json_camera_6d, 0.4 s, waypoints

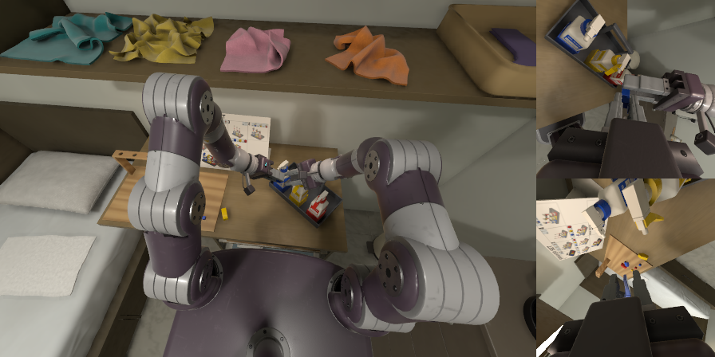R 76 0 768, -68 16 72, 33 94 10, 26. L 38 -3 737, 73 30 62, 68 -16 -72, 15. Base. Camera 916, 0 -55 -84
{"right": {"position": [0.076, 0.000, 0.768], "rotation": [0.657, -0.304, 0.690, 0.329, 0.939, 0.101], "gripper": 0.026}, "left": {"position": [0.038, -0.003, 0.737], "rotation": [0.117, -0.942, 0.314, 0.677, -0.156, -0.719], "gripper": 0.015}, "base": [0.000, 0.000, 0.000]}

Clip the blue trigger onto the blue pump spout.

{"right": {"position": [0.106, -0.005, 0.741], "rotation": [0.657, -0.305, 0.690, 0.329, 0.939, 0.102], "gripper": 0.026}, "left": {"position": [0.013, -0.014, 0.720], "rotation": [0.019, -0.905, 0.424, 0.720, -0.282, -0.634], "gripper": 0.000}, "base": [0.000, 0.000, 0.000]}
